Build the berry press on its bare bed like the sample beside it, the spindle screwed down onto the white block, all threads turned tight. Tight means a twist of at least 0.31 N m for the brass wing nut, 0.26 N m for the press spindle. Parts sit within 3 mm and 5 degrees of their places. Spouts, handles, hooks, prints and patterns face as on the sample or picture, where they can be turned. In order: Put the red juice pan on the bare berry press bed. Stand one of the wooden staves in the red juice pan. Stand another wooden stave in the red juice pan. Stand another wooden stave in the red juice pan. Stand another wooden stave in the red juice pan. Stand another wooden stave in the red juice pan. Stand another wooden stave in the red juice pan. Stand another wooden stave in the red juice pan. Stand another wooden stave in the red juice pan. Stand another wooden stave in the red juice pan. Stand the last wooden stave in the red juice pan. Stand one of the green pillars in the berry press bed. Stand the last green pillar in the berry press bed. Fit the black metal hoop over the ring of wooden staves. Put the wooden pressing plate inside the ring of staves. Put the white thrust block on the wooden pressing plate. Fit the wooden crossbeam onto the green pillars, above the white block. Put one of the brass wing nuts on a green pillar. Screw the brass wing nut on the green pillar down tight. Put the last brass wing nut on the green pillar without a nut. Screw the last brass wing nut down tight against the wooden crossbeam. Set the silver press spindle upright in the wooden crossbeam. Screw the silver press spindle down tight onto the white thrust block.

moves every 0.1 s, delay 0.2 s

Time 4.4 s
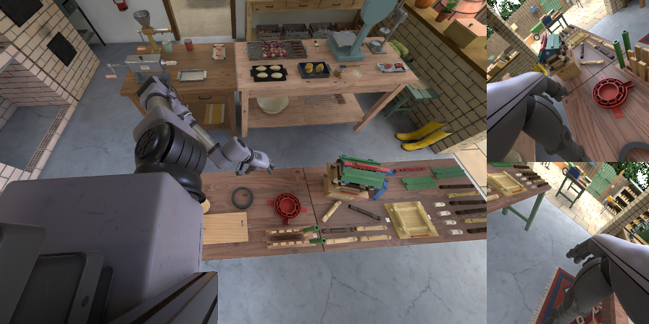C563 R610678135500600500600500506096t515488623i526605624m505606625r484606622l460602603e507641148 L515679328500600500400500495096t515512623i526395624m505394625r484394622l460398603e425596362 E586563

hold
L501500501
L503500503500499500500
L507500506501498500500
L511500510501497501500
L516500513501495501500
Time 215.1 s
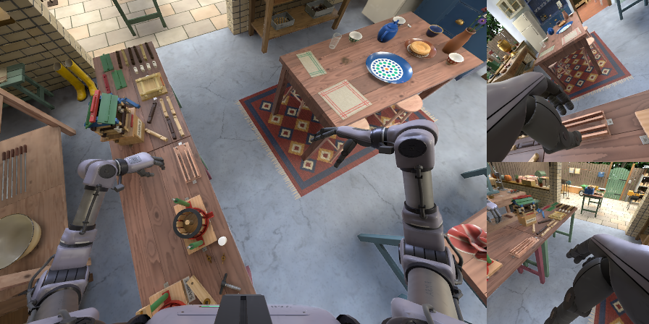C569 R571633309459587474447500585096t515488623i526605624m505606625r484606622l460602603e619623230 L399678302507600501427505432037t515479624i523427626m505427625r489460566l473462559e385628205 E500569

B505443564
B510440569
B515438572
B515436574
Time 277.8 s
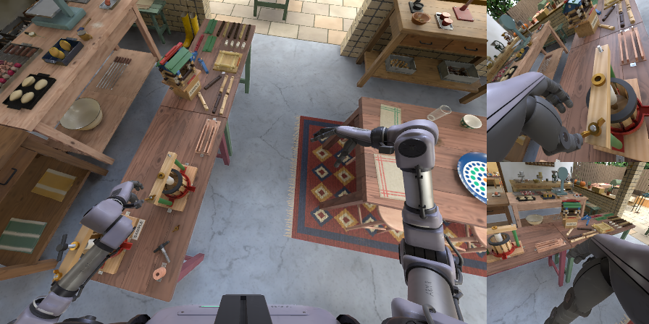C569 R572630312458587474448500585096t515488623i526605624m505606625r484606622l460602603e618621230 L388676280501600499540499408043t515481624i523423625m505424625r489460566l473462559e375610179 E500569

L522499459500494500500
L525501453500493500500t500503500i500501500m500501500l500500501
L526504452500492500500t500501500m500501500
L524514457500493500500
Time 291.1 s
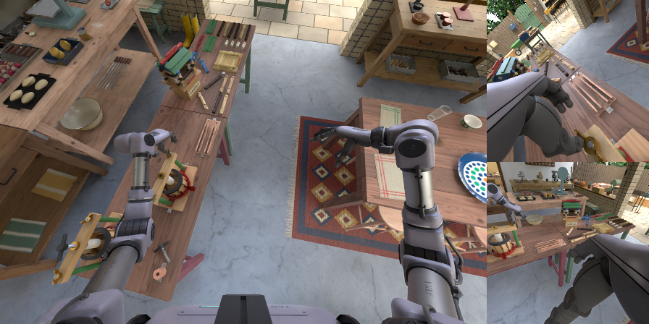C569 R572630312458587474448500585096t515488623i526605624m505606625r484606622l460602603e618621230 L409682343500600499463499407048t514485624i523423625m505423626r489460566l473462559e418639243 E500569

L499502476500494500500
L486502481500494500500
L477501490500495500500t501502500
L476500504500495500500t500503500
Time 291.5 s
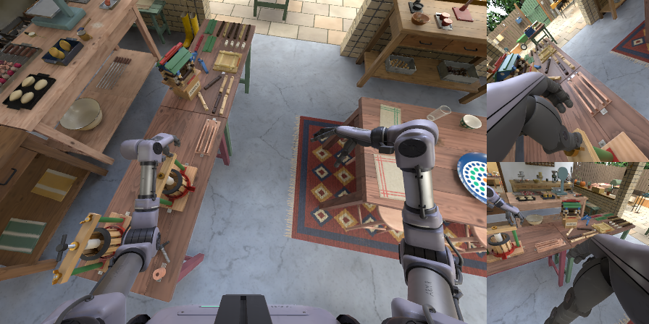C569 R572630312458587474448500585096t515488623i526605624m505606625r484606622l460602603e618621230 L411682335500600500470499404043t516481625i523423625m505423626r489460566l473462559e417643233 E500569

L480500514500495500500t499503500
L491499522500495500500t498503500
L502499523500495500500
L514500518500495500500
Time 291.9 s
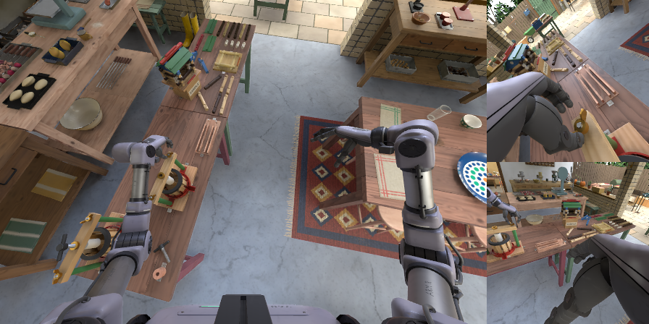C569 R572630312458587474448500585096t515488623i526605624m505606625r484606622l460602603e618621230 L402683337500600499478499402047t517484625i523423625m505423626r489460566l473462559e414640237 E500569

L520500508500495500500t499497499
L521501495500495500500
L518501484500494500500t503498500
L507502478500494500500
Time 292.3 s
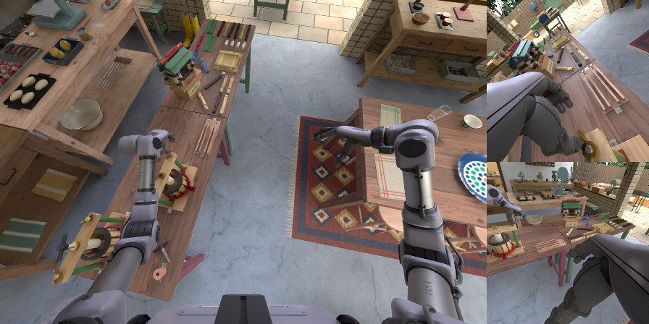C569 R572630312458587474448500585096t515488623i526605624m505606625r484606622l460602603e618621230 L408682343500600499485499401047t513485624i523423625m505423626r489460566l473462559e422642241 E500569

L496502477500495500500t503501501
L483501483500495500500
L476501493500495500500t501503500
L477500506500495500500
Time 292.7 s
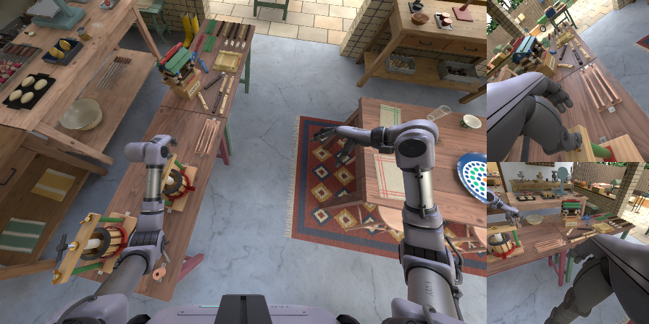C569 R572630312458587474448500585096t515488623i526605624m505606625r484606622l460602603e618621230 L409683335500600500493500400044t516481624i523423625m505423626r489460566l473462559e420645232 E500569

L482500516500494500500t499503500
L493500522500495500500t498502500
L505500522500495500500t497500500
L516500515500495500500t498498500
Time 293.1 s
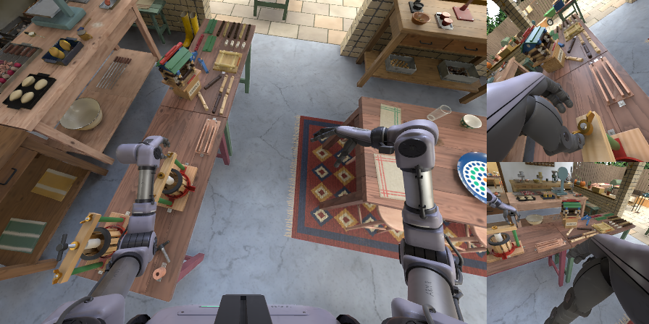C569 R572630312458587474448500585096t515488623i526605624m505606625r484606622l460602603e618621230 L400683338500600499502499400048t517486624i523423625m505423626r489460566l473462559e418642237 E500569

L522500505500495501500t499496500
L522500492500495500500t503496500
L516501482500494500500t503498500
L503502477500494500500t504500500
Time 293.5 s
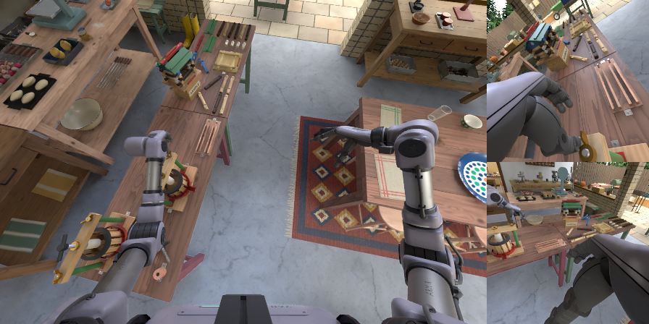C569 R571636314458587475449500586096t515488623i526605624m505606625r484606622l460602603e617626232 L406688346500600499508499400046t512484624i523423625m505423626r489460566l473462559e425649242 E500569

L491502477500495500500t503503500
L480501486500495500500
L475500497500495500500t500503500
L478500509500495500500t499503501
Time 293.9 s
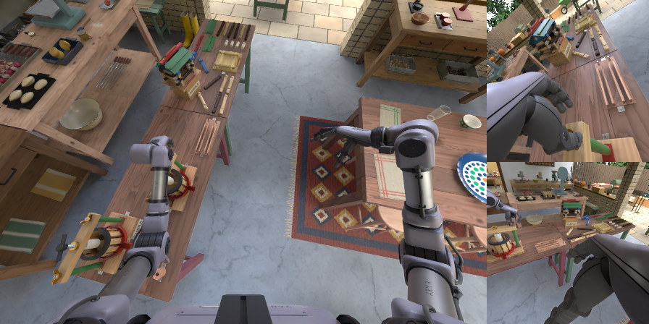C569 R572630312458587474448500585096t515488623i526605624m505606625r484606622l460602603e618621230 L406683334500600500517500402044t517482624i523423625m505423626r489460566l473462559e424646231 E500569

L485500518500495500500t498502501
L497500522500495500500
L509499520500495500500t498498500
L518500512500495500500t499496499
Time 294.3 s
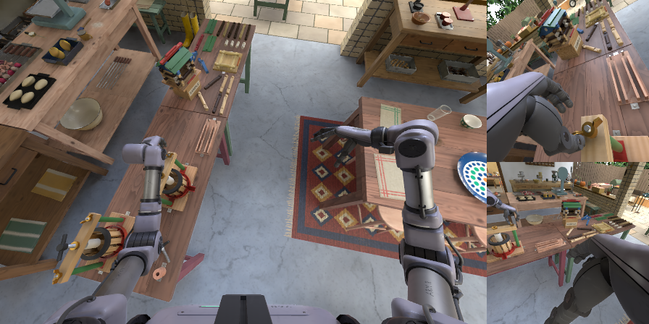C569 R572630312458587474448500585096t515488623i526605624m505606625r484606622l460602603e618621230 L398683339500600500525499403050t516487625i523423625m505423626r489460566l473462559e422643238 E500569

L523500502500494500500t502496499
L521501489500494500500t504498500
L513501481500495500500
L503502481500496500500t502501500
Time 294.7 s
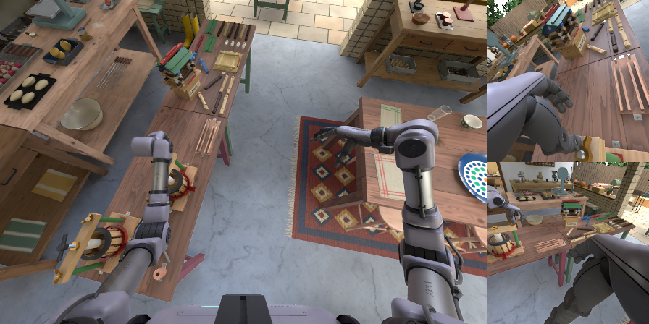C569 R571636314458587475449500586096t515488623i526605624m505606625r484606622l460602603e617626232 L405689345500600500532500405045t513482624i523423625m505423626r489460566l473462559e429650242 E500569

L498501486500497500500t501503500
L497500493
Lt500503500
hold
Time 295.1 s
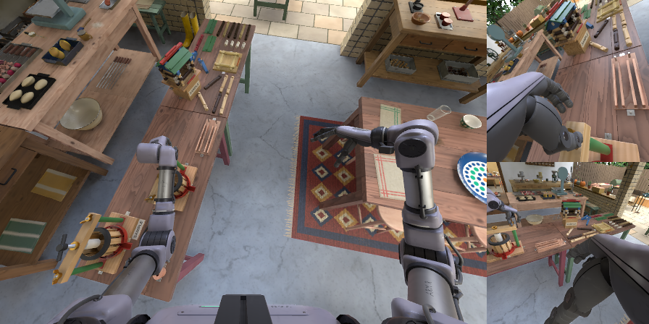C569 R572630312458587474448500585096t515488623i526605624m505606625r484606622l460602603e618621230 L407683335500600500538500407044t516482624i523423625m505423626r489460566l473462559e430646234 E500569

Lt499503501
L499500499
L499501498t498502500
L498501496t498502500
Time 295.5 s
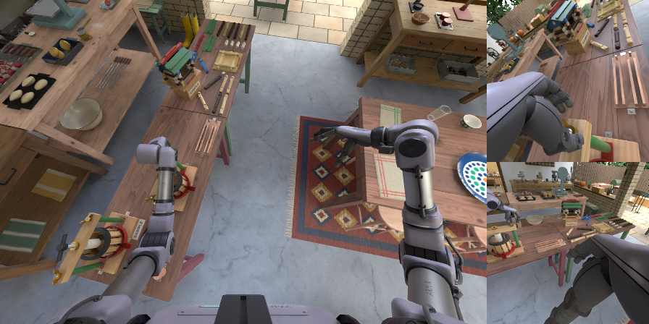C569 R572630312458587474448500585096t515488623i526605624m505606625r484606622l460602603e618621230 L407683335500600500538500407046t516484625i523423625m505423626r489460566l473462559e430646233 E500569

L496501495
L495500496500500501500
L495500497t498501500
L496500498
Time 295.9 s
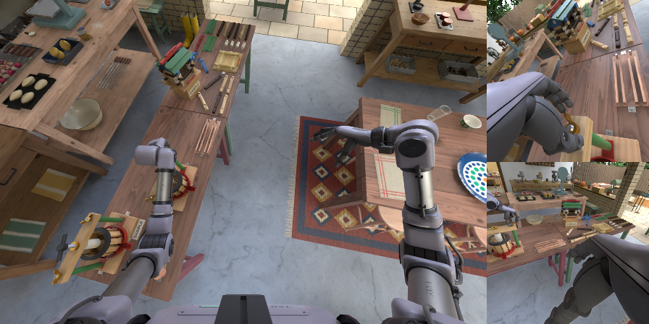C569 R572630312458587474448500585096t515488623i526605624m505606625r484606622l460602603e618621230 L405683333500600500538500407047t516485625i523423625m505423626r489460566l473462559e429647232 E500569

L495500498t498500500
L495500499
L494500499
L494500499
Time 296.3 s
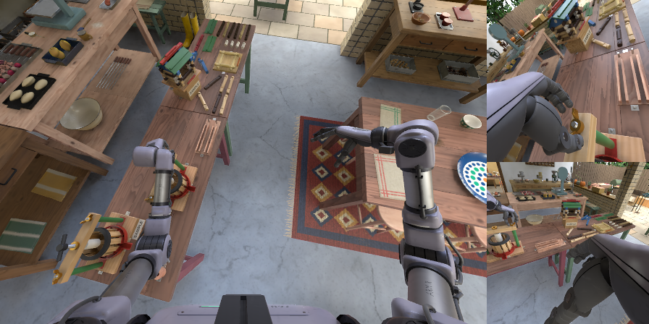C569 R572630312458587474448500585096t515488623i526605624m505606625r484606622l460602603e618621230 L403684333499600500538500407047t515485625i523423625m505423626r489460566l473462559e427647231 E500569

L494500500
L494500501500500500500t498499499
L494499501
L494499501
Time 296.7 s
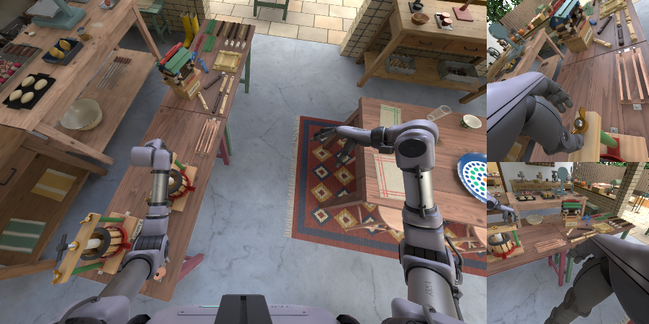C569 R572630312458587474448500585096t515488623i526605624m505606625r484606622l460602603e618621230 L401684333500600500538500408047t516485625i523423625m505423626r489460566l473462559e425646231 E500569

L494499502
L494499503t497498500
L494499504t496497500
L493499504t496496500
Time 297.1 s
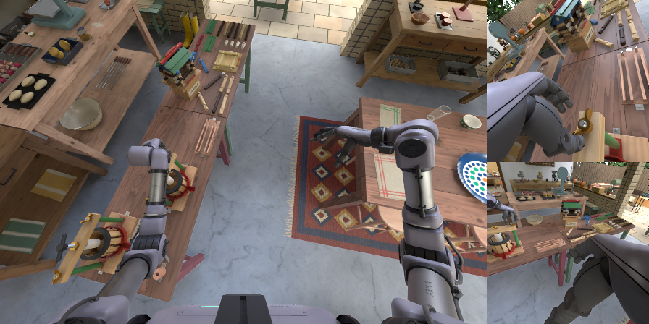C569 R572630312458587474448500585096t515488623i526605624m505606625r484606622l460602603e618621230 L400684333500600500538500408049t517487624i523423625m505423626r489460566l473462559e424646232 E500569

L493499504t496494500
L494499505t495492499
L494499506t495491499
L494499506t495489499
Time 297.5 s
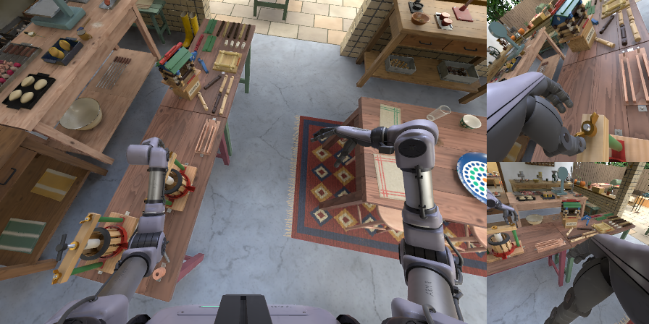C569 R572630312458587474448500585096t515488623i526605624m505606625r484606622l460602603e618621230 L398684335500600499538499408052t517490625i523423625m505423626r489460566l473462559e423645234 E500569

L495499506t495486499
L495499507t495484499
L495499508t495482499
L496498508t495480498
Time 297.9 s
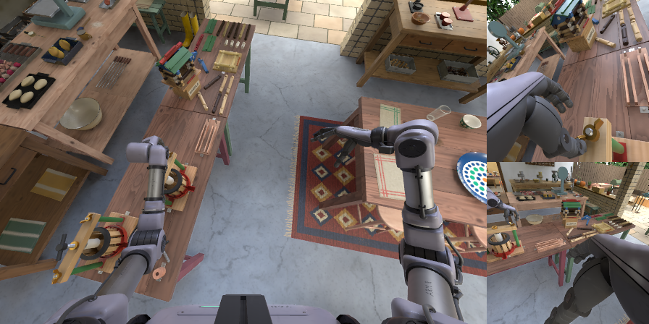C569 R572630312458587474448501585096t515488623i526605624m505606625r484606622l460602603e618621230 L398684337500600499538499408055t515493625i523423625m505423626r489460566l473462559e423644236 E500569

L497498509t496477498
L497498509t497474497
L497498510t499472497
L498498510t500469496
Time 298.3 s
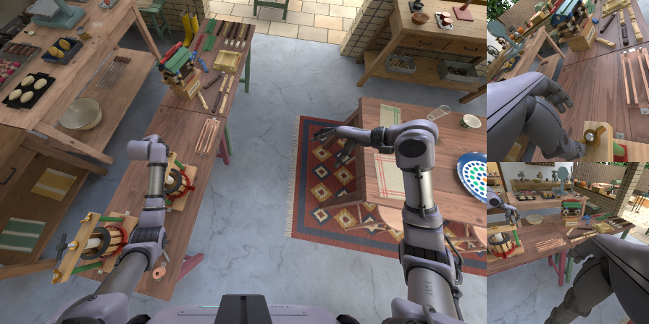C568 R575631311458587474448501586096t515488623i526605624m505606625r484606622l460602603e620622229 L401685338500600498538498408057t512495624i523423625m505423626r489460566l473462559e426645237 E500569

L499498511t501467496
L500497512t503464495
L499498503500500500500t505462495
Lt507460494
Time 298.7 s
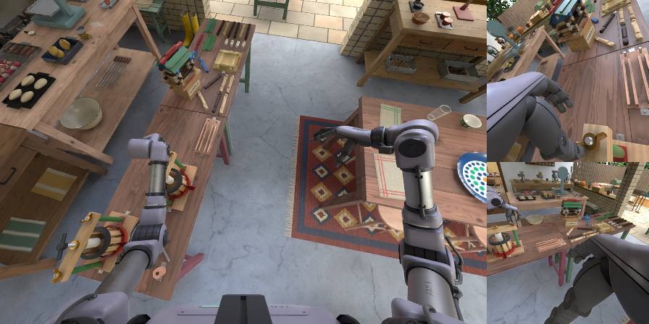C568 R575631311458587474448501586096t515488623i526605624m505606625r484606622l460602603e620622229 L401685339500600498538498408058t509496624i523423625m505423626r489460566l473462559e427644239 E500569

Lt507461493
Lt507463493
Lt507463492
Lt507464492
Lt507464492
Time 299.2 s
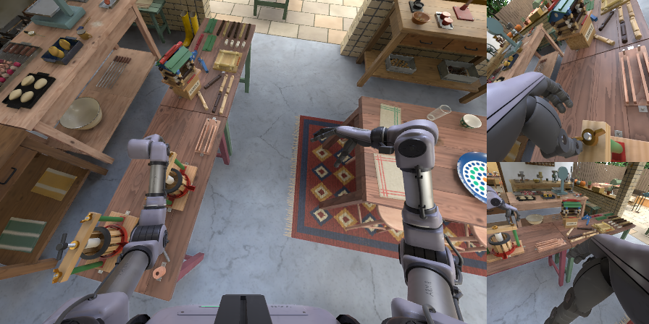C568 R575631311458587474448501586096t515488623i526605624m505606625r484606622l460602603e620622229 L401685337501600496538496408051t512489624i523423625m505423626r489460566l473462559e427644238 E500569

Lt507464492
Lt507465492
Lt507465492
Lt507465492
Lt508465492
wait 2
L499497509
L499496505
L498495501
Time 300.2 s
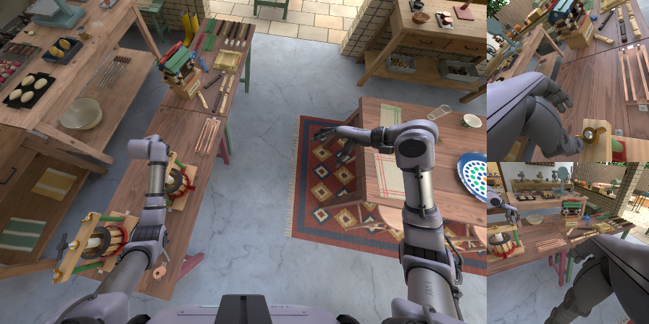C568 R575631311458587474448501586096t515488623i526605624m505606625r484606622l460602603e620622229 L401685337500600496538496408051t514488624i523423625m505423626r489460566l473462559e427644238 E500569

L497491498
L497486498t505470492
L496479501t503475493
L496474503t502480494
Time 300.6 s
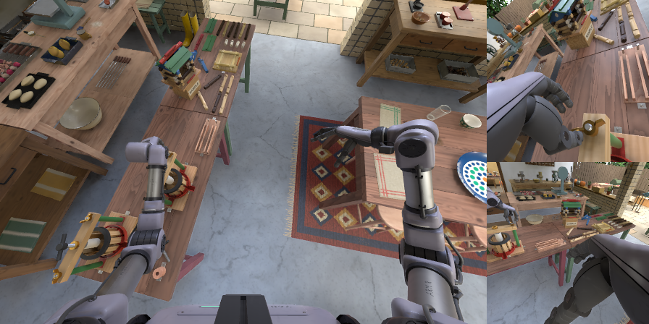C568 R575631311458587474448501586096t515488623i526605624m505606625r484606622l460602603e620622229 L401684333501600497538497408039t518476624i523423625m505423626r489460566l473462559e425646234 E500569

L498480504t501483495
Lt497513504
Lt496523506
Lt496522505
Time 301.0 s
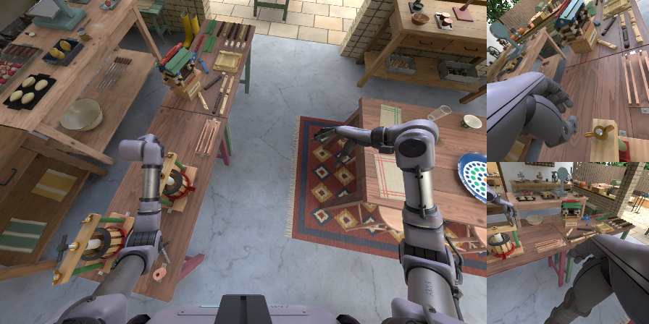C568 R571636314458587474449500586096t515488623i526605624m505606625r484606622l460602603e616626232 L397682337500600498538498407023t519461619i523423625m505423626r489460566l473462559e420650237 E500569

Lt498513502
hold
L500497500t500496500i500503500m500504500
L500492500t500495500i500505500m500506500
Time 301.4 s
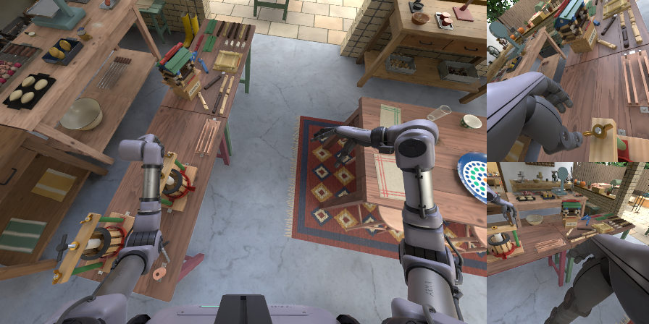C569 R572630312458587474448500585096t515488623i526605624m505606625r484606622l460602603e618621230 L397676334500600498538498408045t515483625i523423625m505423626r489460566l473462559e421644234 E500569

L500488500
L500489500i500500501m500501499
L500492500t500491499i500503500m500504499r500500499
Lt500499500i500501500m500501500r500500499
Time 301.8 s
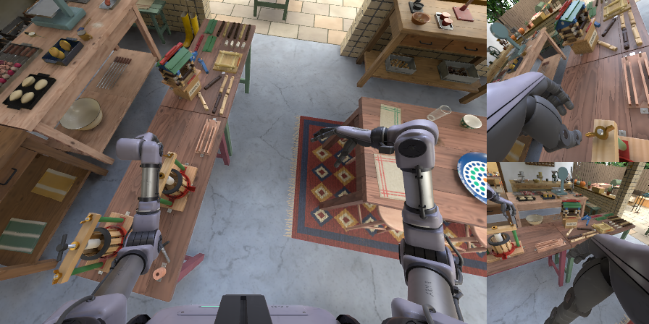C569 R572630312458587474448500585096t515488623i526605624m505606625r484606622l460602603e618621230 L397672334500600498538498408035t515478625i523427625m505428625r489460566l473462559e420643235 E500569

Li500502500r500499500
Li500501500r500500501
hold
B501500505
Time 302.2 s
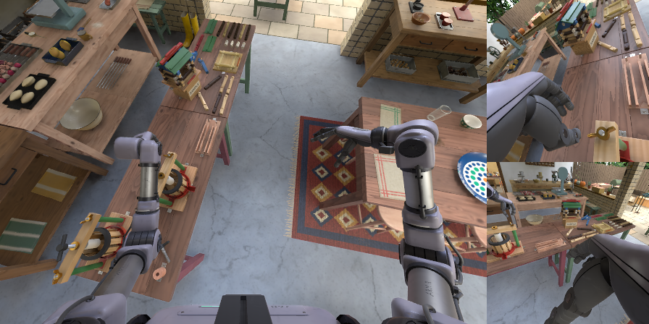C569 R572630312458587474448500585096t515488623i526605624m505606625r484606622l460602603e618621230 L397671334500600498538498408032t515476624i523429626m505430625r489460566l473462559e420643235 E500569

B505502517
B511504534
B517506551
B520508560
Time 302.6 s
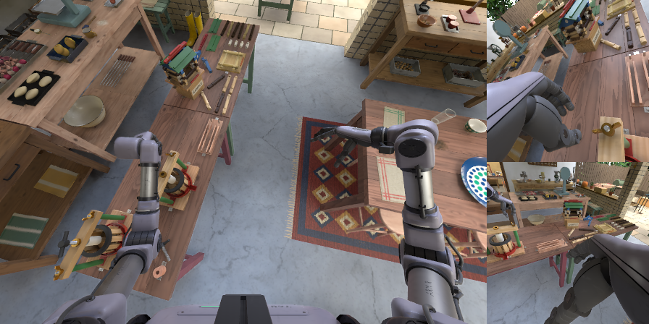C569 R567636317459587473446500584096t515488623i526605624m505606625r484606622l460602603e615626237 L392677335500600498541498409032t515477625i523429625m505429625r489460567l473462559e417649237 E500569

B520508563
L499500500 B519508561
B515506549
B511504536
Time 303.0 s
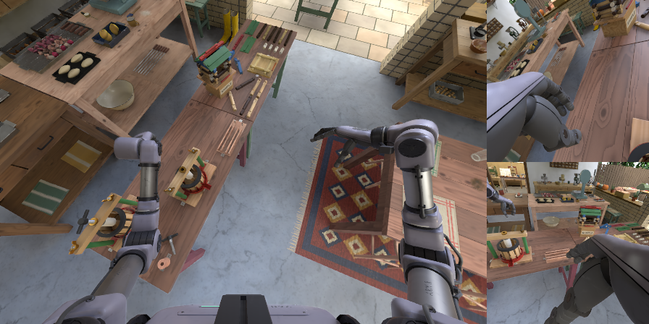C568 R567629315459587472445500583096t515488623i526605624m505606625r484606622l460602603e616620235 L392670331500600498542498409032t515477625i523429625m505429625r489460567l473462559e418643233 E500569

B506502518
hold
hold
hold
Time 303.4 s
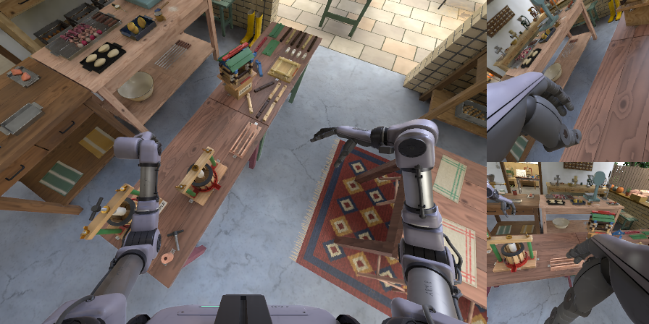C569 R571630312458587474448501585096t515488623i526605624m505606625r484606622l460602603e617621230 L396672335500600498538498408032t515477625i523429625m505429625r489460567l473462559e419644235 E500569

hold
hold
L501504492500497500500
L502510482500494500500
L503518470499489500500
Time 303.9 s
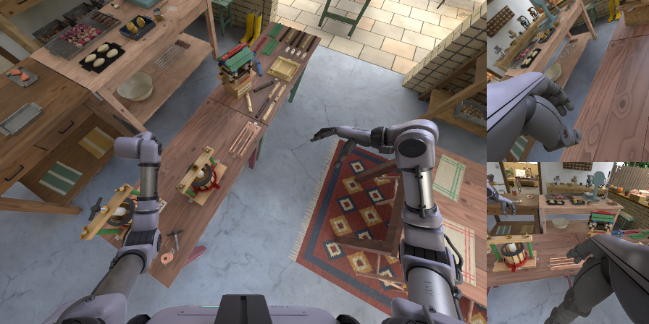C569 R571630312458587474448500585096t515488623i526605624m505606625r484606622l460602603e617621230 L396672334500600498539498408032t515477625i523429625m505429625r489460567l473462559e419644234 E500569

L504522461499484501500
L505526453499481501500
L506529448498479501500
L505530447498478501500
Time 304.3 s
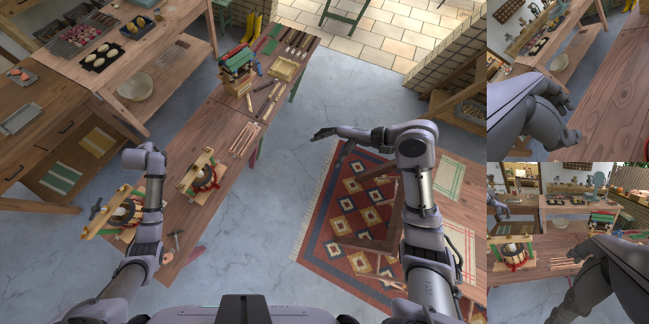C569 R571630312458587474448500585096t515488623i526605624m505606625r484606622l460602603e617621230 L398680320500600497556498417032t515477625i523429625m505429625r489460567l473462559e424649219 E500569

L505530446498477501500
L505529447498478501500
L505529448498478501500
L505530448498478501500
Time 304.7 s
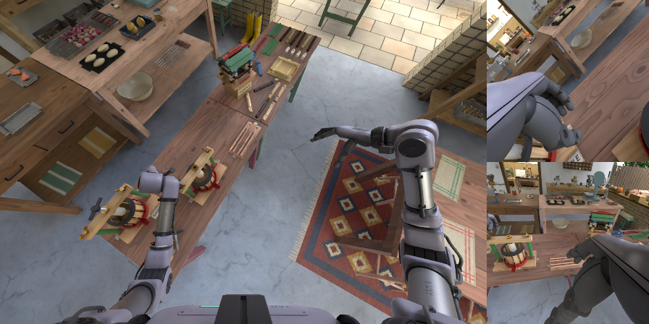C569 R571630312458587474448500585096t515488623i526605624m505606625r484606622l460602603e617621230 L400692296500600495580497440032t515477625i523429625m505429625r489460567l473462559e432652201 E500569

L505530447498478501500
L505529447498478501500
L505529447498478501500
L505529448499478501500
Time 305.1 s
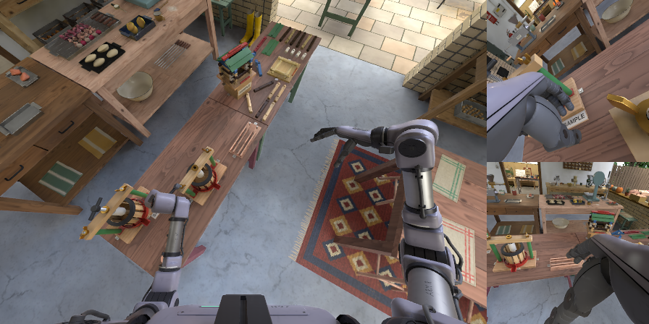C569 R571630312458587474448500585096t515488623i526605624m505606625r484606622l460602603e617621230 L402705273500600493595498470032t515477625i523429625m505429625r489460567l473462559e439650186 E500569

L506530447499478501500
L505529447498478501500
L505528450498479501500
L504528458498481501500
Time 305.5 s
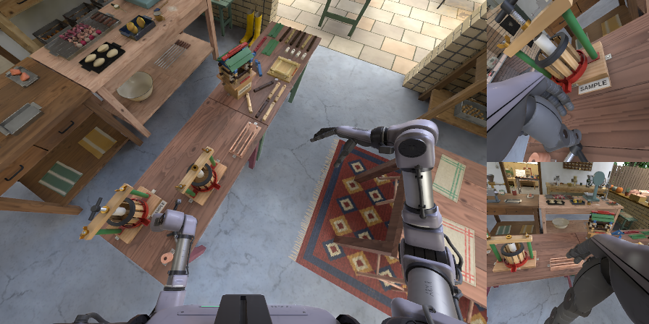C569 R571631312458587474448500585096t515488623i526605624m505606625r484606622l460602603e617621230 L405718250501600492600499503032t515477625i523429625m505429625r489460567l473462559e443647176 E500569

L503528468499485500500
L501522484500491500500
L500517494499495500500
L500509500
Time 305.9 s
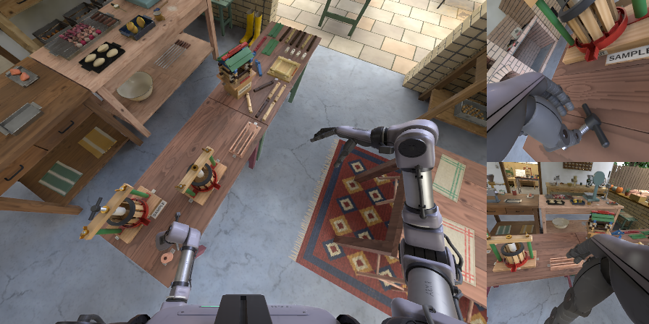C569 R571630312458587474448500585096t515488623i526605624m505606625r484606622l460602603e617621230 L407730233503600491596500528032t515477625i523429625m505429625r489460567l473462559e444646173 E500569

L500503501
hold
hold
hold
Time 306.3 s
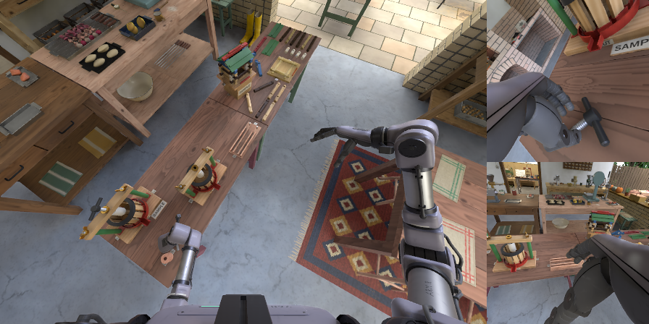C569 R571631312458587474448500585096t515488623i526605624m505606625r484606622l460602603e617621230 L407734232503599490595500531032t515477625i523429625m505429625r489460567l473462559e444647175 E500569

hold
L500499501
hold
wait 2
L501508499501500500500
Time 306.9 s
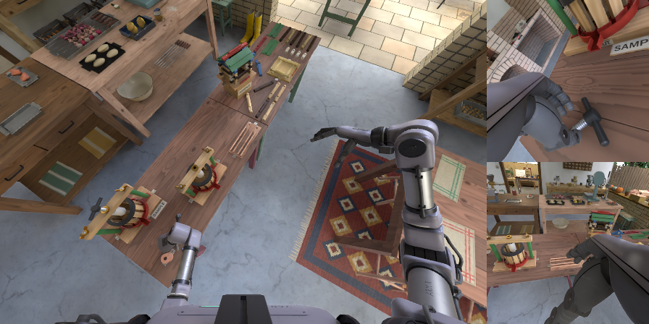C569 R571630312458587474448500585096t515488623i526605624m505606625r484606622l460602603e617621230 L407733233503599490595500531032t515477625i523429625m505429625r489460567l473462559e444647175 E500569

L502515498
L502517498
L500514500
L499508500
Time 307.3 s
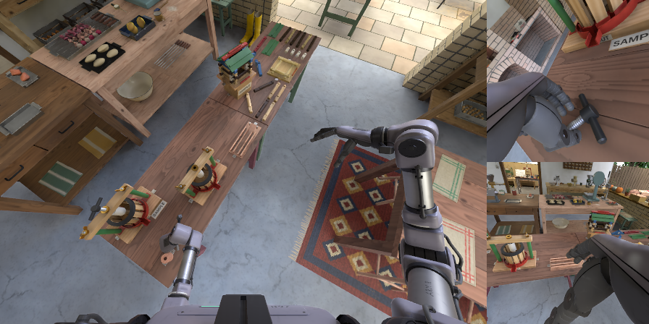C569 R571630312458587474448500585096t515488623i526605624m505606625r484606622l460602603e617621230 L407738232503600491595500531032t515477625i523429625m505429625r489460567l473462559e444647177 E500569

L500503500
hold
hold
Lt500498500i500502500m500502500
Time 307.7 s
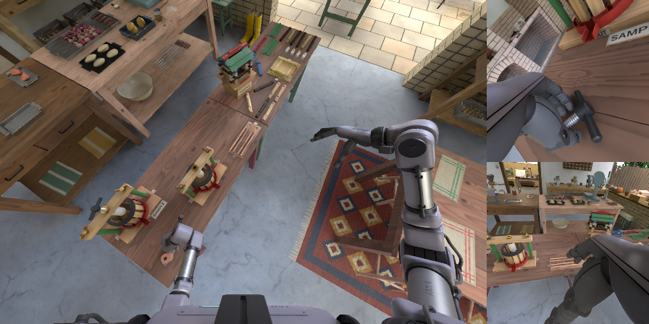C569 R571630312458587474448500585096t515488623i526605624m505606625r484606622l460602603e617621230 L407741232503600491595500531032t515477625i523429625m505429625r489460567l473462559e444648178 E500569

Lt500494500i499505500m500505500
Li499505500m500505500
Lt500495500i499506500m500505500
Lt500495500i499506500m500505500
Li499506500m500505500
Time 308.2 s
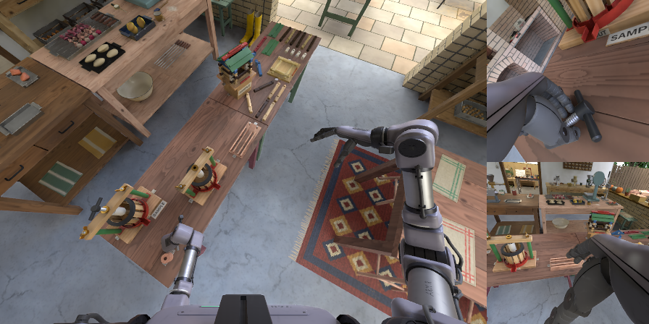C569 R571630312458587474448500585096t515488623i526605624m505606625r484606622l460602603e617621230 L407741232503600491595500531021t515471625i522435626m505435625r489460567l473462559e444648178 E500569

Lt500495500i499506500m500505500
Lt500495500i499506500m500505500
Lt499500500i500503500m500505500
Lt500493497i500505498m500503498r500500499
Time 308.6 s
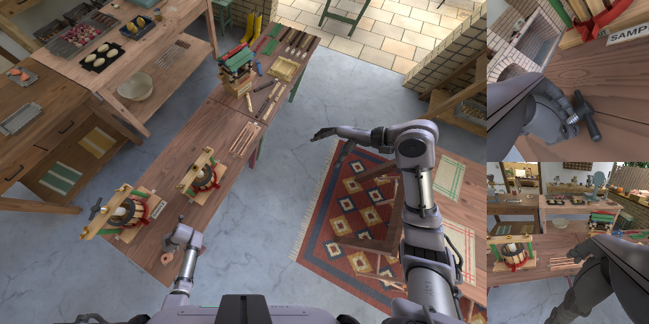C569 R571630312458587474448500585096t515488623i526605624m505606625r484606622l460602603e617621230 L407741232503600491595500531011t515467625i521441626m505441626r489460567l473462559e444648178 E500569

Lt502479492i499511495m500508495r500500497l500500498
Lt504466485i499516493m500513492
Lt505465483i499518492m500515492r500500497l500500497
Lt505466484r500500497
Lr500500497l500500498
